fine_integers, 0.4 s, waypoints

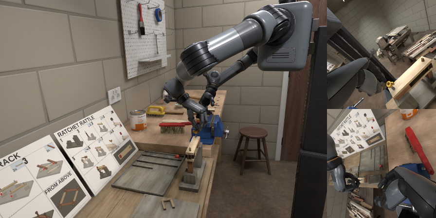R 365 30 209, -60 74 -29, 64 23 -73, 23, tips 17 27 123, 25 67 125, 6 67 124, -14 67 121. L 347 218 163, -14 1 -99, 99 8 -14, 0, tips 17 -41 123, 24 -54 125, 6 -51 122, -14 -43 56. Base. Camera -35 1103 538, 52 -81 -28, -85 -53 -5
36511,3045,20923,-14403,-11884,-157,2333,1714,2702,12341,2531,6675,12454,560,6694,12441,-1437,6700,12115,34733,21803,16307,-20576,-22221,1262,0,1693,-4076,12307,2410,-5391,12450,560,-5122,12246,-1360,-4325,5610,0,0,0

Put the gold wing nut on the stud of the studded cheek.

36513,3052,20900,-14405,-11885,-156,2370,1715,2766,12338,2499,6698,12458,560,6702,12438,-1483,6763,12120,34875,21724,15799,-20543,-22219,1018,23,1928,-4793,12090,2312,-4726,12187,560,-5107,12189,-1341,-4335,5612,5,0,-3
